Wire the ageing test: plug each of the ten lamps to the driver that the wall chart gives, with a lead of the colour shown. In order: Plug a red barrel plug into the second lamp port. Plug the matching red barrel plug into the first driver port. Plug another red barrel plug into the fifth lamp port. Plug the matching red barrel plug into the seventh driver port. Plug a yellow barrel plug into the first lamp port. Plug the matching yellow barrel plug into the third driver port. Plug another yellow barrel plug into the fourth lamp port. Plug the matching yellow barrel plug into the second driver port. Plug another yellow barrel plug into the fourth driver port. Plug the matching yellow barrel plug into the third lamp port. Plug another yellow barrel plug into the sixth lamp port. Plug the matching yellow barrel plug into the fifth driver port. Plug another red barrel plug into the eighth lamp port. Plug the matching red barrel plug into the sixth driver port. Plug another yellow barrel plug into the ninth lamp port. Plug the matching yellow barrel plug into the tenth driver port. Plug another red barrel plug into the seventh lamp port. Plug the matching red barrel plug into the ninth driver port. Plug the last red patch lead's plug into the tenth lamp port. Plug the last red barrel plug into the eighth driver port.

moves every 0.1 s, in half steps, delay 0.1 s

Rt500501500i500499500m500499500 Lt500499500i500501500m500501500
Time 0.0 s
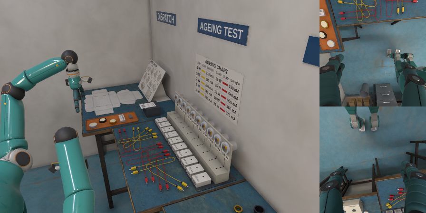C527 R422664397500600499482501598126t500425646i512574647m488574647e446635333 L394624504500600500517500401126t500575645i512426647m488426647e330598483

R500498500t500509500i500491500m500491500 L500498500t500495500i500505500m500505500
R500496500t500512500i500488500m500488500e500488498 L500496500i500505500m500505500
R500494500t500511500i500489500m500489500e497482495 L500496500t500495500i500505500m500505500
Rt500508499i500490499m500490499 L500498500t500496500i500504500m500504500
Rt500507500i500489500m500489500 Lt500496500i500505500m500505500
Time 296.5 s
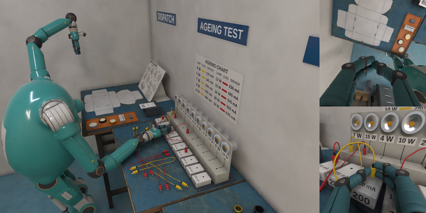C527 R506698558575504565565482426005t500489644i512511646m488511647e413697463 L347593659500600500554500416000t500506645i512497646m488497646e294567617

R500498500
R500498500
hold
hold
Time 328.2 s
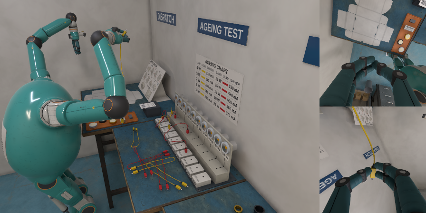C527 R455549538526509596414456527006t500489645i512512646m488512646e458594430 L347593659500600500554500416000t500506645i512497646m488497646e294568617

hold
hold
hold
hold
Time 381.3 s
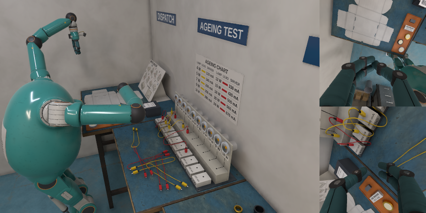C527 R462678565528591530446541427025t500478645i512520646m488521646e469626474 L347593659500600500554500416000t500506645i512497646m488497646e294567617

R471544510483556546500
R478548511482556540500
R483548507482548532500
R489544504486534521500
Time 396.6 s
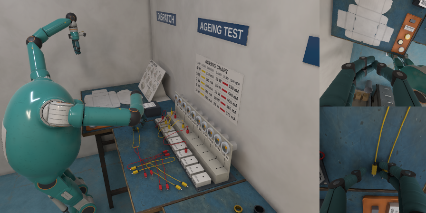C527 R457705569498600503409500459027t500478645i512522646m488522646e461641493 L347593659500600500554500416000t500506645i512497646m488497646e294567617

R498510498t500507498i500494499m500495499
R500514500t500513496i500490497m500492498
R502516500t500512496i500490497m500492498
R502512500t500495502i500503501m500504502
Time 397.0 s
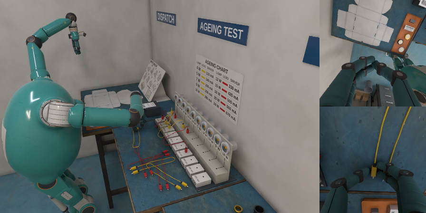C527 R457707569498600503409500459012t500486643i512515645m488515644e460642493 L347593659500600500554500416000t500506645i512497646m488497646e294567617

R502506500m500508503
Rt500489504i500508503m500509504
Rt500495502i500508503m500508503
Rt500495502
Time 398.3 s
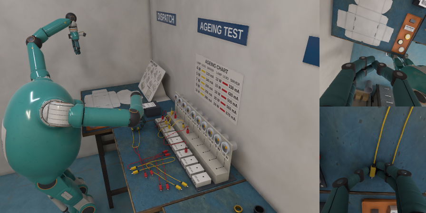C527 R457707569498600503409500459015t500483646i512515647m488516647e460642493 L347593659500600500554500416000t500506645i512497646m488497646e294567617

R502510500t500503499i500497499m500497499
Rt500506498i500493498m500495498
Rt500510496i500490497m500492497
R504506499t500511496i500490497m500492497
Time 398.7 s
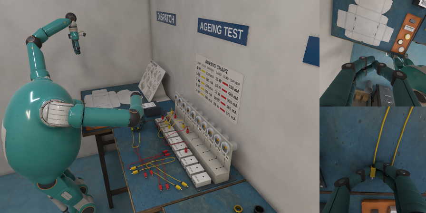C527 R457708569498600503409500459008t500487645i512512646m488512646e460643493 L347593659500600500554500416000t500506645i512497646m488497646e294567617

R502502500t500510496
R502498500i500491497m500492497
R502490500
R502482500i500491497
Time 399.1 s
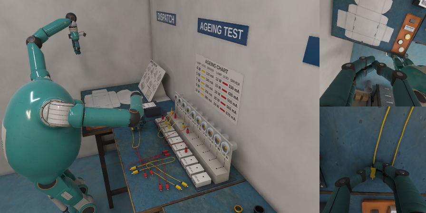C527 R457707569498600503409500459006t500488645i512511646m488511646e460643493 L347593659500600500554500416000t500506645i512497646m488497646e294568617

R500474500
R500474498
R500482500
hold
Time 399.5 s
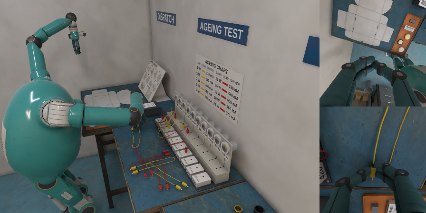C527 R457702569498600504409500459006t500488645i512511646m488511646e461640492 L347593659500600500554500416000t500506645i512497646m488497646e294567617

R500500500
hold
hold
Rt500507497i500494498m500494498
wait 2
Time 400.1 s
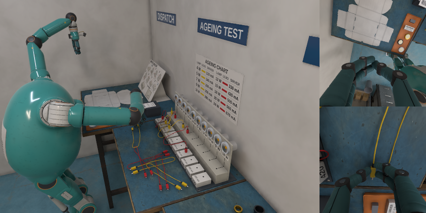C527 R457702569498600504409500459006t500488645i512511646m488512646e461640492 L347593659500600500554500416000t500506645i512497646m488497646e294567617

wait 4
R501496496502496498500
R504488491503490493500
R509478484507482486500
R516468476512470477500
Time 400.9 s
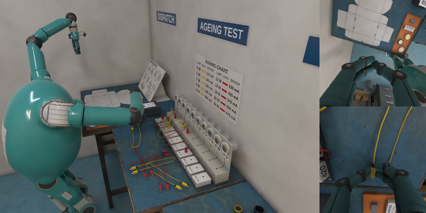C527 R458701568501600505410503456006t500488645i512511647m488512646e462639491 L347593659500600500554500416000t500506645i512497646m488497646e294567617

R524462469516458468500
R532458465517450460500
R540458464513448455500
R546462464511448451500
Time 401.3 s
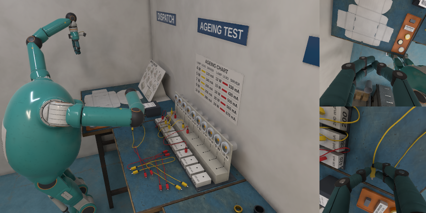C527 R462694564516597516426523437006t500488645i512511647m488512646e467634478 L347593659500600500554500416000t500506645i512497646m488497646e294567617

R548466466508450447500
R553472467505452444500i500493497
R555476469501454443500
R557480470498456441500
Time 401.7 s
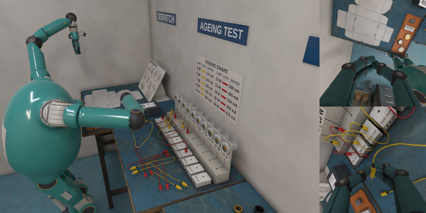C527 R473686557541584534468548418006t500488645i512511647m488512646e469628463 L347593659500600500554500416000t500506645i512497646m488497646e294567617

R560484472496462438500
R564488471493466436500
R564494473489468435500t500508496i500492497m500493497
R566498475488472431500t500507497i500493498m500494498
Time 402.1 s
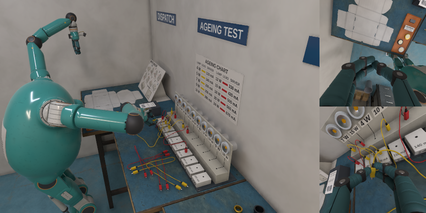C527 R488681550563559551524547415006t500488645i512511646m488512646e468626450 L347593659500600500554500416000t500506645i512497646m488497646e294567617

R567508477486478429500t500508496i500492497m500493497
R565516479484482432500t500510496i500491497m500492497
R558526482485486434500i500491496
R550534486488492439500
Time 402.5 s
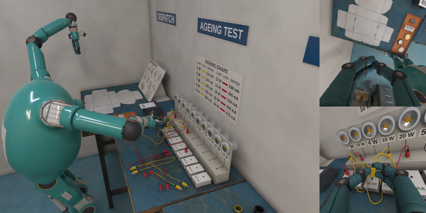C527 R501681545574533558554522418006t500488644i512511647m488512646e466631444 L347593659500600500554500416000t500506645i512497646m488497646e294567617

R537538491491496453500
R526534497492498469500t500508497i500492497m500493497
R514524499495498483500t500507498i500493498m500494498
R508514498i500494498
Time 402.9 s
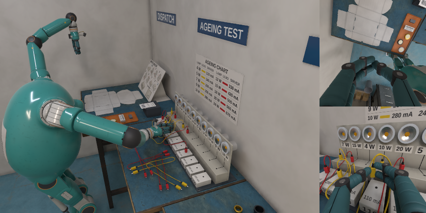C527 R511689543579507561562489422006t500488645i512510646m488512646e465641446 L347593659500600500554500416000t500506645i512497646m488497646e294567617

R502506500t500507497
Ri500493497
hold
Rt500506498i500494498m500495498
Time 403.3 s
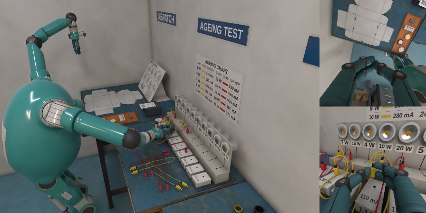C527 R512691543579505562562487422006t500488645i512511647m488512646e464642447 L347593659500600500554500416000t500506645i512497646m488497646e294567617

hold
hold
hold
hold
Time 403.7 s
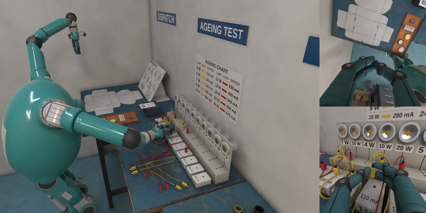C527 R512691543579505562562487422006t500488645i512511647m488512646e464642447 L347593659500600500554500416000t500506645i512497646m488497646e294567617

hold
Rt500506498
hold
Rt500505498i500495498
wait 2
Rm500496499
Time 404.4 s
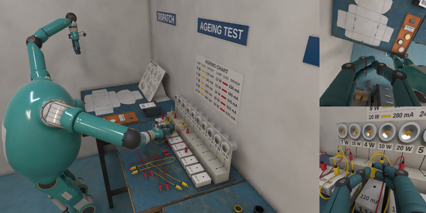C527 R512691543579505562562487422006t500488645i512511647m488512646e464642447 L347593659500600500554500416000t500506645i512497646m488497646e294567617

hold
hold
R502506498
R503510495
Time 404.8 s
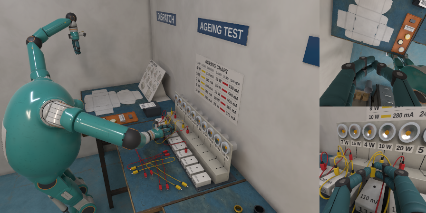C527 R512691543579505562562487422007t500488645i512511647m488512647e464642447 L347593659500600500554500416000t500506645i512497646m488497646e294567617

R502516491502502500500
R502520491
R503520493
R502516498
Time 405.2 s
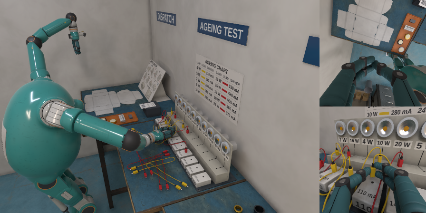C527 R512694541579505561561487422007t500488645i512511647m488512647e464644447 L347593659500600500554500416000t500506645i512497646m488497646e294567617

R500514500
R500510500
hold
hold
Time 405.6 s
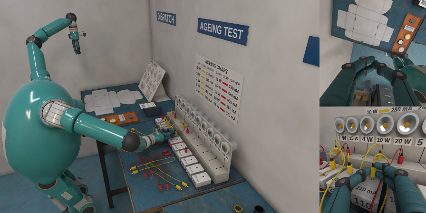C527 R513697541579504561561487422006t500488645i512511647m488512647e463646447 L347593659500600500554500416000t500506645i512497646m488497646e294567617

hold
R500502500
Rm500495498
Rt500506498i500494498
Rm500494498
hold
Rt500507497
hold
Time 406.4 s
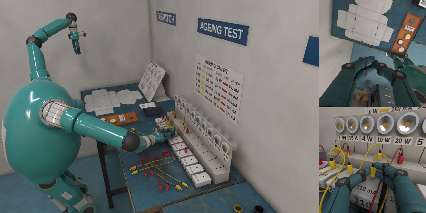C527 R513697541579504561561487422006t500488645i512511647m488512647e463646447 L347593659500600500554500416000t500506645i512497646m488497646e294567617

hold
hold
R500502500t500506498m500495498
R498502498
R498508498
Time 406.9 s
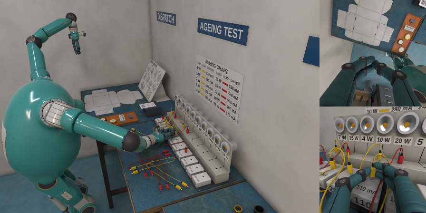C527 R512697541579505561561487422006t500488645i512511647m488512647e463646448 L347593659500600500554500416000t500506645i512497646m488497646e294567617

R498512498
R498516498e500506508
R500520498e500508510
R500522500500500502500t500505498
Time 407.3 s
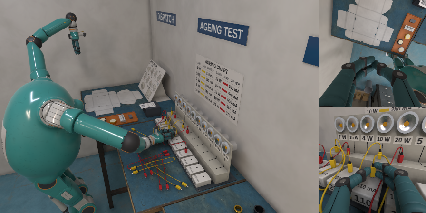C527 R512698541579504561561487422006t500488645i512511647m488512647e463647448 L347593659500600500554500416000t500506645i512497646m488497646e294567617

R498522498i500494498
hold
hold
R500506500
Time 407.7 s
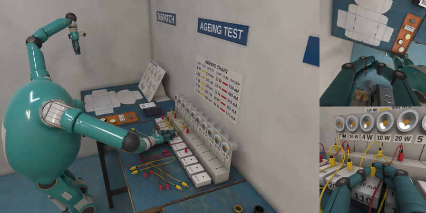C527 R512699541579503561561487422006t500488645i512511647m488512647e463648449 L347593659500600500554500416000t500506645i512497646m488497646e294567617

R500500500
R500498500
hold
hold
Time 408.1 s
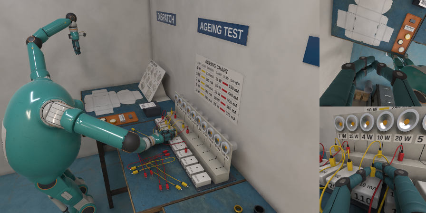C527 R512699541579504561561488422006t500488645i512511647m488512647e463647448 L347593659500600500554500416000t500506645i512497646m488497646e294568617

hold
Rt500504499i500496499m500496499
hold
hold
hold
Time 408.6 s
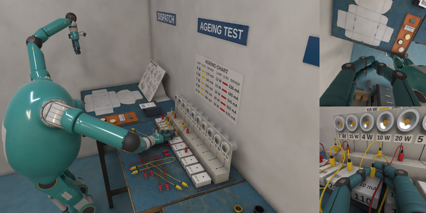C527 R512699541579504561561488422007t500487646i512511647m488512647e463647448 L347593659500600500554500416000t500506645i512497646m488497646e294568617

hold
hold
Rt500503499m500497499
hold
Ri500497499
hold
hold
Rt500502499m500498499
hold
hold
Rt500504499m500497499
Ri500496499m500496499
Rt500505498i500496498
hold
Rt500504499m500497499
Rt500503499i500497499
Ri500496499
hold
Ri500497499
hold
Rt500503499
Rm500498499
Rt500502499
hold
hold
Rt500504499m500497499
Ri500496499m500496499
Rt500505498
hold
Rt500503499m500497499
Ri500497499
hold
Rt500502499m500498499
hold
Ri500498499
Rt500503499i500497499
Rt500504499m500497499
hold
hold
hold
Rt500503499
hold
hold
Rt500502499m500498499
hold
Ri500498499
Rt500503499i500497499m500497499
Rt500504499
Ri500496499m500496499
hold
hold
Rm500497499
Rt500503499i500497499
hold
Rm500498499
hold
Rt500502499
Ri500498499
hold
hold
Rt500503499i500497499
Rt500504499m500497499
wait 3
Rt500503499
hold
Rt500502499
Rt500501499i500499499m500499499
Rt500497499i500503499m500503499
Rt500493499i500508499m500507499
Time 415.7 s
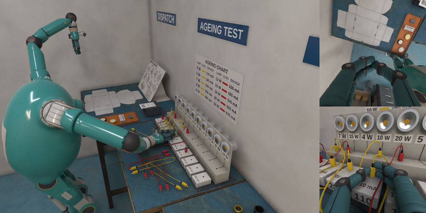C527 R512699541579504561561488422008t500487646i512511647m488512647e463647448 L347593659500600500554500416000t500506645i512497646m488497646e294567617

Rt500493500i500509500m500507500
Rm500507500
Ri500504500m500505500
Rm500502500
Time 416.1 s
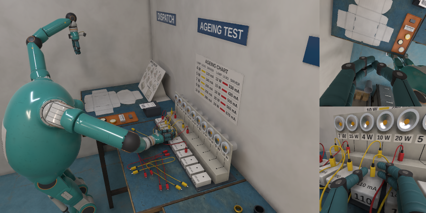C527 R512699541579504561561488422022t500480645i512519647m488519646e463647448 L347593659500600500554500416000t500506645i512497646m488497646e294567617

hold
Rm500499500
R498500498
R495498495
R490496492
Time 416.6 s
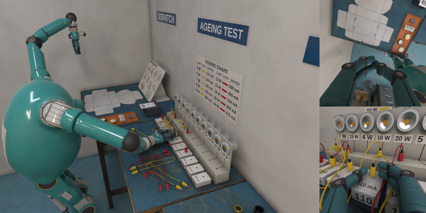C527 R512699541579504561561488422024t500479646i512520647m488520646e463647448 L347593659500600500554500416000t500506645i512497646m488497646e294567617

R488494490
R488492490
R481480487500500502500
R466464484500500508500
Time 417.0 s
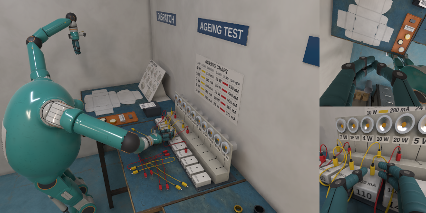C527 R509697538579505561561488422024t500479646i512520647m488520646e463646446 L347593659500600500554500416000t500506645i512497646m488497646e294567617

R454444483502502522500
R442430487503504538500
R435428501502506553500e510416478
R430434518503508565500e516398509
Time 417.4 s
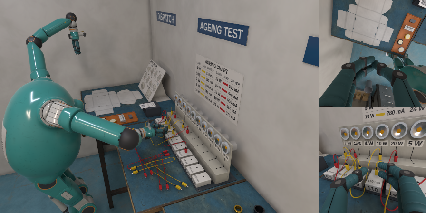C527 R499685535578520559560502420024t500479646i512520647m488520646e464636438 L347593659500600500554500416000t500506645i512497646m488497646e294567617

R425446533500512571500e521386543
R423456544498518572500e520392567
R423472552496524572500e516420580
R422484560494528573500e512448589
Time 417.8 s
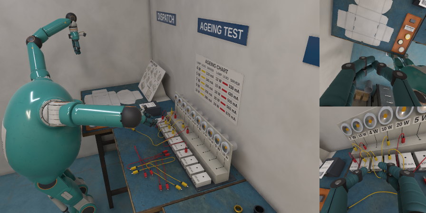C527 R483675542565557551542529414024t500479646i512520647m488520646e467614445 L347593659500600500554500416000t500506645i512497646m488497646e294567617

R421498565492534571500
R421510567487538570500
R425524566483540567500
R429536563480542563500e492532606
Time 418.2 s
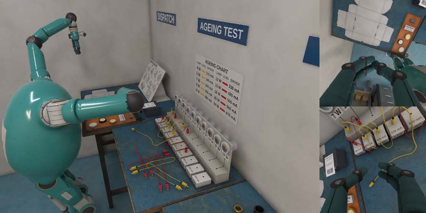C527 R465676555538587532500534406024t500479646i512520647m488520646e469607466 L347593659500600500554500416000t500506645i512497646m488497646e294568617

R436548556479542557500e487548596
R448556547478540551500
R460558536480534541500
R474552525483524528500
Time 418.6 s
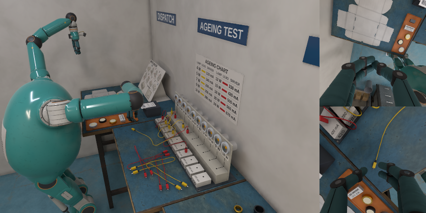C527 R453685565510599511465514407024t500479646i512520647m488520646e466615487 L347593659500600500554500416000t500506645i512497646m488497646e294567617

R487540515489514516500
R495526505
R498514500500502502500
hold
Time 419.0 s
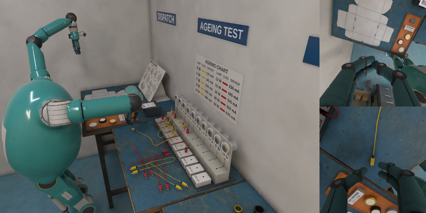C527 R449694569496600502453500412024t500479646i512520647m488520646e463622495 L347593659500600500554500416000t500506645i512497646m488497646e294567617

hold
hold
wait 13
R502512500
R504524499498502500500
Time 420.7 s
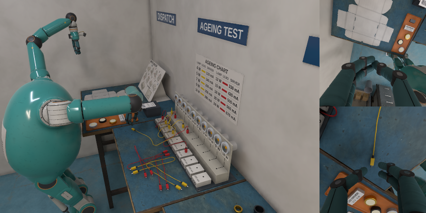C527 R449694569496600503452500412024t500479646i512520647m488520646e463623494 L347593659500600500554500416000t500506645i512497646m488497646e294567617

R504538497498504500500
R506542499
R504540499500502500500
R502532500
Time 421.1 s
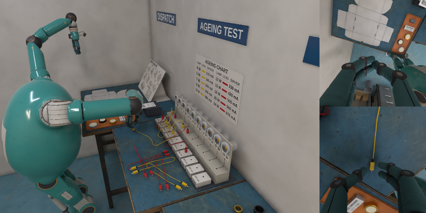C527 R450700568496600502451499413024t500479646i512520647m488520646e463627495 L347593659500600500554500416000t500506645i512497646m488497646e294567617

R500524498
R500518500
R500512502
R500510500
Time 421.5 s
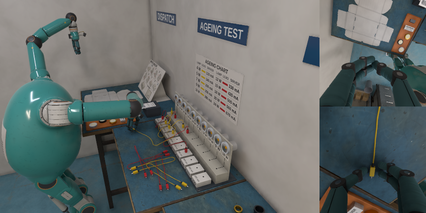C527 R450707568496600502450499413024t500479646i512520647m488520646e462630495 L347593659500600500554500416000t500506645i512497646m488497646e294567617

hold
hold
hold
Ri500499501
Rt500499500
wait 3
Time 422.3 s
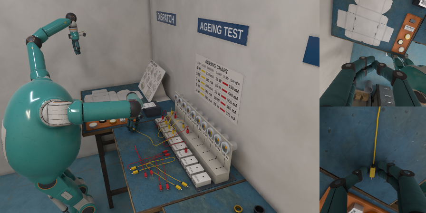C527 R450707568496600501450499413024t500479645i512520646m488520646e462630495 L347593659500600500554500416000t500506645i512497646m488497646e294567617

R502506500500500500500
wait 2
Rt500502500i500498501m500498500
Rt500510500i500490500m500490500
Rt500504499i500497500m500498500
R502506502t500508497i500492498m500494498
Rt500512495i500489497m500491497
